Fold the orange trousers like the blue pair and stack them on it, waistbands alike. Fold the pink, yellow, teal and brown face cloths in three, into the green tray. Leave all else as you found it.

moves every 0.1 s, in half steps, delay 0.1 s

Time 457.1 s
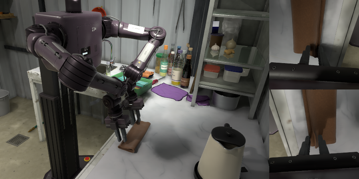C525 R491663453522597491590476463020e458556398 L509663496522597492410523537020e532553551

R477500510508500519500 L478500508507500518500
R477498510508500519500 L478498508507500518500
R484490508506500512500 L484490508506500512500
R490484503 L492482504
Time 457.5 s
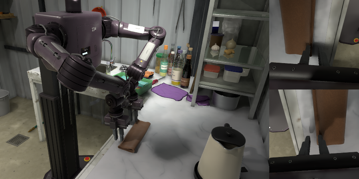C525 R487662455509599496592490462020e457556397 L505662498510599496408510538020e532553553

R494480501500500503500 L494480501500500503500e502484501
R496480502 L496482502
R499486502 L496488502
hold
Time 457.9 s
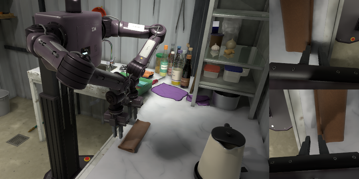C525 R487658455508600497592491462020e457554397 L504659498508600497408509538020e532550553

hold
hold
hold
R501500498501486498524e500490500 L503498502500514500524
R505500494501470498500 L509500502498528499500
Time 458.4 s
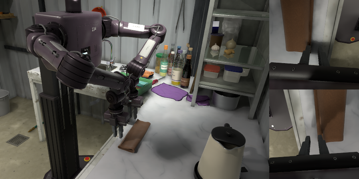C525 R487659454508600497594491466020e457553397 L505658498508600496410509542020e532550554

R509500492501466496500 L512500501496532499500
R509500492501466496500 L510500500496534499500
R506498492502466497500 L509500502497534498500
R506500492502466497500 L509498502497534498500
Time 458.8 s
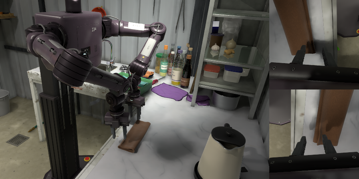C525 R489659453511599501599489492044e455551394 L507659498508599492423511563044e532548558

R507500491500466497500 L510498500498534499500
R507500491500466497500 L510500500497532500500e498506526
R506500492502466497500 L510500500496532499500e500506530
R506500492502466497500 L510500503497532498500
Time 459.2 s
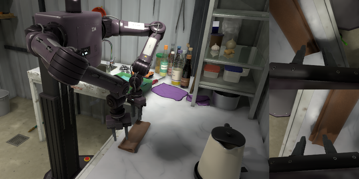C525 R491659451512599505597487518044e452549392 L510659498505599488442513580044e532548563

R506498492501466496500 L509500502497534498500
R506498492501468496500 L509500502497534498500e498502522
R506500492501468498500 L509500502498532499500e498512526
R508500493501466498500 L509500502497532500500
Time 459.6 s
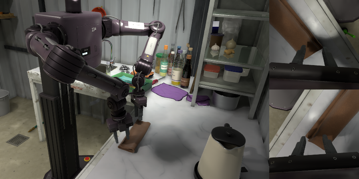C525 R493659449513599509589485542044e451547391 L512659498503599485465515592044e531549567

R506500492501466496500e486506492 L509500502496534499500
R505500491501466496500e483512489 L510500500497534498500e499502514
R505500491502466497500 L509498502497532498500e494512518
R508498493502466497500e494504495 L509498502498532499500e498506519
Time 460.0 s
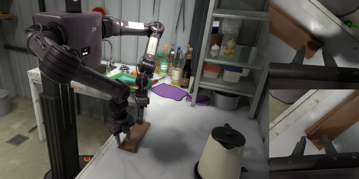C525 R495660447512598514574482564044e448547390 L515659499500598482490518598044e530549571

R506498492500466497500e491510495 L509500502497532500500e499498507
R506500492500466497500 L509502502496532499500
R505502491502466497500 L510500503497534498500e499502512
R507500491502468497500 L510498503497534498500e496510512
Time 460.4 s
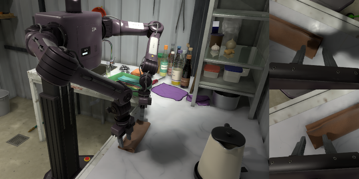C525 R496660445510598518554480581044e447548389 L517660499496598480515520597044e530549574

R505500491501468498500e500502500 L508500503498534499500e499504504
R505498494501468496500e496514499 L506500502498530499500
R501500496500480497500 L504500501498518499500
hold
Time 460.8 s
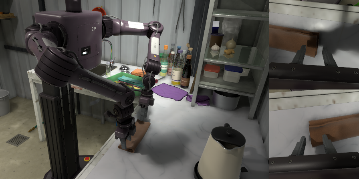C525 R498660443508598520536478591044e446549388 L519660499492598480535521591044e530548574

hold
hold
R497508500 L499508502
R497520500 L497518500
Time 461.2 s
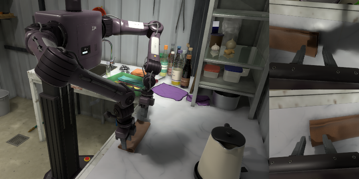C525 R498661443508598520535478591044e446549389 L519661499492598480535521591044e530549574

R497524500 L497522500
R498522499 L498522499
R499522502 L499524502
R499520502 L499520502
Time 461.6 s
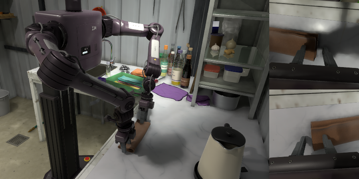C525 R498666443508598520536478591044e447553390 L519666499492598480535521591044e530552572

R497512500 L499512502
hold
hold
R499502502502500501497 L497502500500500500497
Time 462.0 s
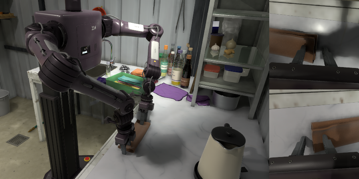C525 R498667443508598520535479591044e448553390 L519667499492598480535521591044e530553572

hold
hold
hold
R499502502500500500497
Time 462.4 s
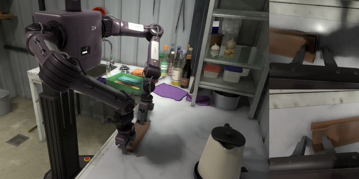C525 R498667443508598520535478591041e448553390 L519667499493598480535521591041e530553572

L498502499499500502497
R497502500500500500497
L497500500500500500497
R498500499500500500497
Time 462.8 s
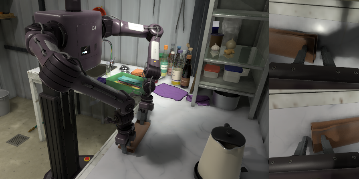C525 R498667444508598520535478591035e448554390 L519667499492598480535522591036e530553572

L499500502500500500497
R498500499500500500497
L499500502500500500497
R498500499498500499497
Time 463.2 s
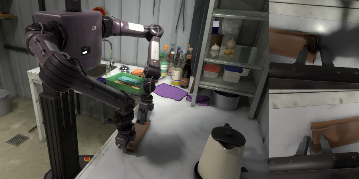C525 R498667444508598521535478591030e448554390 L519667499492598480535522591031e530553572

L499500502501500498497
R497502498500500500497
L499500502500500500497
R497500498499502502497
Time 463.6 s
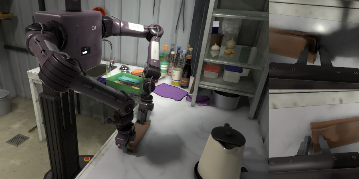C525 R498667444508597521535477591025e447554390 L519667499492597479535522591026e530553572

L500502503501500498497
R497502498497500500497
L499500504503500500497
R497502498499500502497
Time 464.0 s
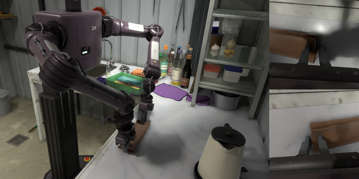C525 R498667444508597521535478591021e448554390 L519667499492598480535522591021e530553572

L499502502500500500497
R496502495498500499497 L499502502
L499502502501500498497
R496502495499500502497
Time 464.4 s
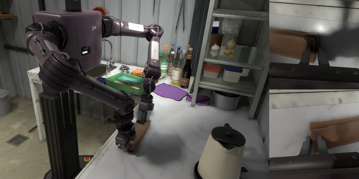C525 R498667444509597521535477591017e447554390 L519667499492597479535522591016e530553572

L500502503503500500497
R497502498497500500497
L500502503500500500497
hold
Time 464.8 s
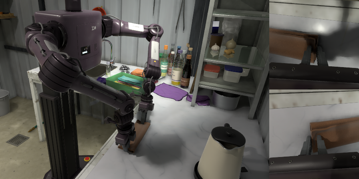C525 R498667444508597521535477591014e448554390 L519667499492597479535523591012e530553572

L499502504501500498497
R497502498499500502497
L499502504503500500497
hold
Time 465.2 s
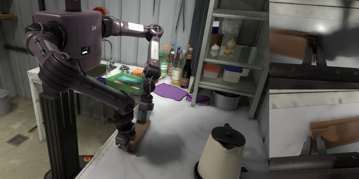C525 R498667444508597521535477591013e448554390 L519667498492597479536523591006e530553572

L501504506
hold
R497504498500500500500 L499504504500500500500
R498504499
R497502500503500500500 L499502502497500500500
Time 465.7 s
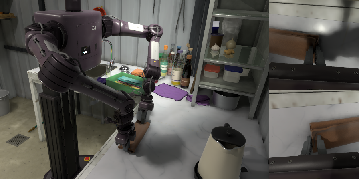C525 R498667444508597522535477591013e447554390 L519667498491597478536523590006e530553572

R499502502504500498500
R499502502504500498497 L497504500496498502500
R499502502504500498500 L498504499496500502500
R498502503504500498500 L498502499496500502500
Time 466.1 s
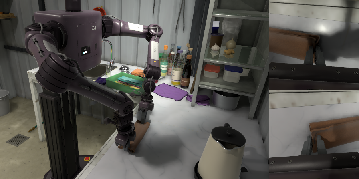C525 R498667444510596525535473590011e446554389 L518667498490596475535527590006e529554574

R498502503506500499500 L497502498493500502500
R499504504507500498500 L497502498493500502500
R499502504508500496497 L497502498492500504500e493514515
R499502504508500496507 L495502496490500503500
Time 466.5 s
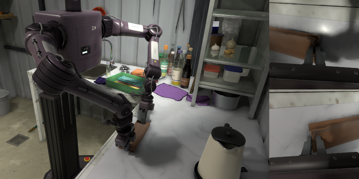C525 R498667445512595530534468588009e443555388 L518667497488595470534532588006e528555578

R499504504508500496507 L497502498490500503500
R499502504510500497500 L495502496492500504500
R499502504508500499500 L495502496492500504500
R499502504504500498507 L496502495
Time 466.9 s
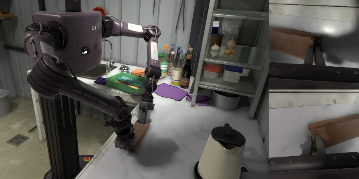C525 R499667445514592536534461586009e441556386 L518667497486592464533539586006e527556581

R498500506
R498502506500500500507 L497500498
R499502504 L495500496
R499500504 L496500495
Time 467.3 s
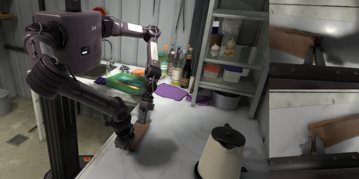C525 R499667446514592536534461586008e441556386 L518667496486592463533539586006e527556581

R499500504
hold
hold
R498502503
hold
hold
R498502503500500500490
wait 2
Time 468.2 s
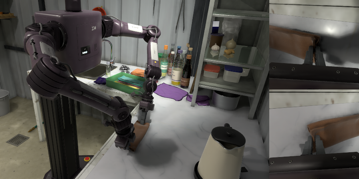C525 R499667446515592536534461586008e441556386 L518667496486592463533539586006e527556581

hold
hold
hold
R497492500499498502500 L497488498503500500500
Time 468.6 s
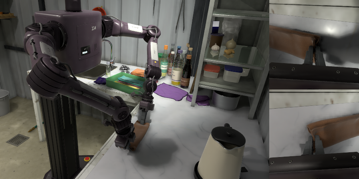C525 R499667447515592536534461586005e441556386 L518667496486592463533539586006e527556581

R499480502496498502500 L497476498504498498500
R502472501496498502500 L500472497504498498500
R502468501496498502500e509478502 L500470500504500498500
R505462496493500502500e515470504 L506464495505500496500
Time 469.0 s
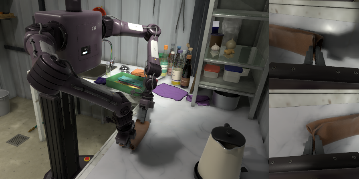C525 R499661446513593534533464587005e442553386 L518661496487593466533536587006e527553581

R512458494492502504500e516472505 L513458490508500496500
R513456493492502504500 L515456491510502497500
R513456493492500504500 L517456491510502497500
R515456491490500503500 L516456489508502496500
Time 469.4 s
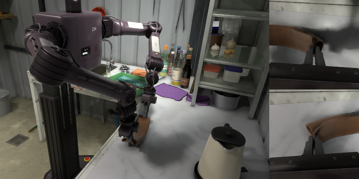C525 R503652445511595528535470589004e444546387 L522652494489596472535530589005e529548578

R515456491490502503500 L516456489508502496500
R519460489493504502500 L521458486507502498500
R521464486496502502500 L528464484506502499500
R525466484496502502500 L530466480504504498500
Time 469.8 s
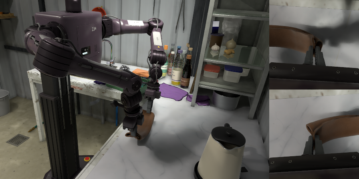C525 R507643442509597523537475590004e446541388 L527643491490597477536524590005e530544573

R525466484496504502500 L529466479504504498500
R523466483496504502500 L528466484504502498500
R523466483496502502500 L529466482505502496500
R526470480494504501500 L533470477505504496500
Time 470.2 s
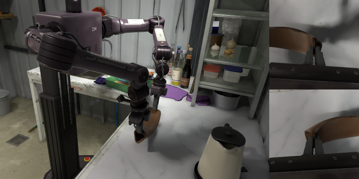C525 R513636438508598520539478589004e448537390 L534636486492598481539521590005e531539568

R528474476494504501500 L535474471504506498500
R531476473496504502500e524480518 L538476471504504498500
R528478476496504502500e522482517 L535478471504504498500
R517488485 L521486483
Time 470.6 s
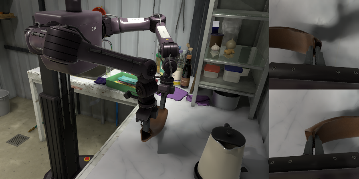C525 R520631433508598516542482589004e451533393 L542631480492598484542518589005e532536559

R502496497497502500500
hold
R498496503500500500500
R497498500
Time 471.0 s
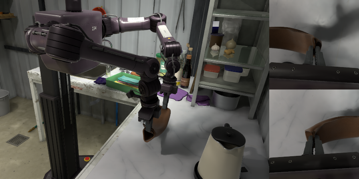C525 R521630432508598516543483589004e452533393 L543630479492598485543517589005e532536558

R498500499
hold
hold
hold
hold
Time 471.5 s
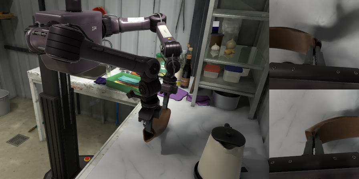C525 R521630432508598516543482589004e452533393 L543630479492598485543517589005e532536558

B500500501
B500500505
B500500512
B500500519
B500500526
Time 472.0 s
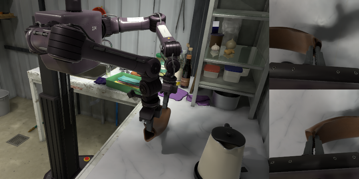C525 R523630435507598516540482590004e456533394 L544630482493599484540517590005e530536562

B500500532
B500500539
B500500545
B500500551
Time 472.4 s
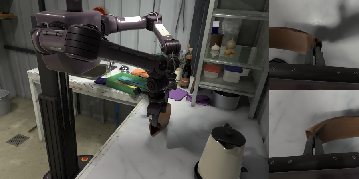C525 R530630446505598517531482594004e469533400 L546630496494599484530517594005e523536575

B500500556
B500500562
B500500566
B500500570
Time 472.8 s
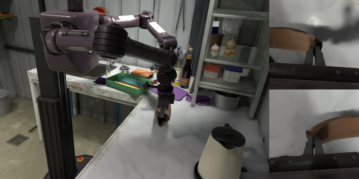C525 R540630468502598517513482598004e489533411 L547630519497599483513517598005e510536594

B500500573
B500500576
B500500579
B500500581
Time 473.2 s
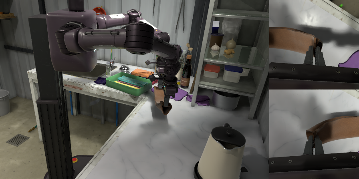C525 R547630497498598517491483598004e511533431 L542630549501599483490517598005e488536613

B500500581
B500500581
B500500581
B500500581
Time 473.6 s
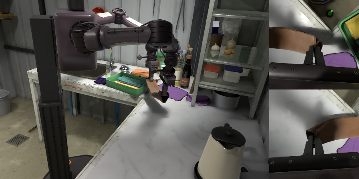C525 R546630531494598516466483593004e528533457 L528630579506598484466517592005e460536628

B500500579
B500500578
B500500575
B500500572
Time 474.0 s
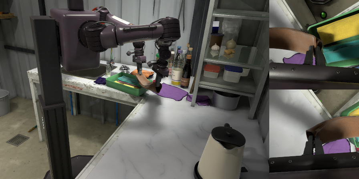C525 R538630562490598514445483582004e538533486 L508630604510598485445517581005e431536635

B500500568
B500500563
B500500559
B500500553
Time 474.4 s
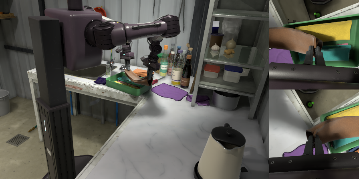C525 R525630585487598512429483568004e541533510 L487630621512598488429517568005e406536635

B500500548
B500500541
B500500535
B500500529
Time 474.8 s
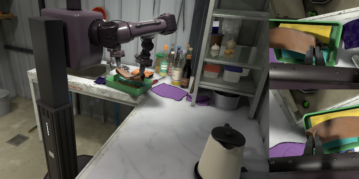C525 R513630600486598510420483558004e540533527 L471630630514598490420517558005e390536632

B500500522
B500500515
B500500508
hold
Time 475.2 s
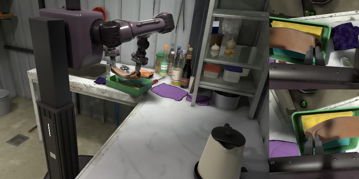C525 R508630606485598509417483553004e539533533 L464630633515598491417517553005e384536631

hold
R501512496 L502512497
R502524494 L502524497500502500500
R503528492500502500500 L502528497
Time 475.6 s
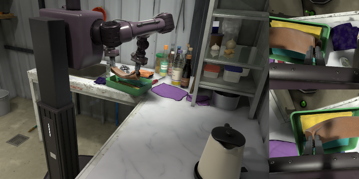C525 R508632605485598509417483553004e539535533 L464632633514599490417517553005e385537631

R503528492 L504528498
R503528492 L504530498500502500500
R503528492501502498500 L502528497
R503528492 L502528497
